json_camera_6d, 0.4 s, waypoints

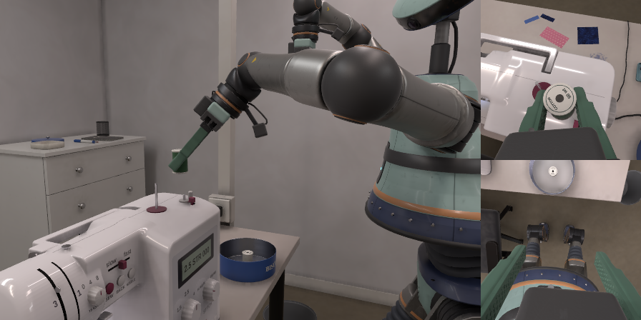R 164 -169 949, -1 98 17, 37 -16 92, 80. L -121 4 702, -65 74 15, 3 -17 99, 29. Camera 488, 1 -98 -17
{"right": {"position": [0.164, -0.169, 0.949], "rotation": [-0.930, -0.076, 0.360, 0.368, -0.156, 0.917], "gripper": 0.080}, "left": {"position": [-0.121, 0.004, 0.702], "rotation": [-0.755, -0.650, -0.083, 0.035, -0.167, 0.985], "gripper": 0.029}}

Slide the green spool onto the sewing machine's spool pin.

{"right": {"position": [0.164, -0.169, 0.949], "rotation": [-0.930, -0.076, 0.360, 0.367, -0.156, 0.917], "gripper": 0.080}, "left": {"position": [-0.160, 0.013, 0.671], "rotation": [-0.755, -0.652, -0.076, 0.043, -0.166, 0.985], "gripper": 0.000}}
